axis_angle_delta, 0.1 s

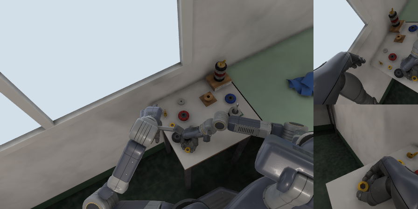R 410 45 15, -32 38 -87, 76 64 0, 15, tips 16 23 125, 15 62 126, 7 43 74, -10 40 66, -22 39 59. L 442 148 339, 0 0 -100, -87 50 0, 96, tips 15 12 123, 21 -106 124, 4 -106 125, -13 -107 122, -28 -104 102. Base. Camera 36 242 1247, 47 -12 -87, -44 -89 -11

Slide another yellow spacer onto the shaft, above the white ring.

right position: 0.0 0.0 0.0; gripper: 0.0; thumb: 0.0 1.0 -0.3; index: 0.1 -0.9 -0.4; middle: 0.0 0.0 -0.2; ring: 0.0 0.0 -0.2; little: 0.1 0.0 -0.1
left position: 0.0 0.0 0.0
base: 0.0 0.0 0.0
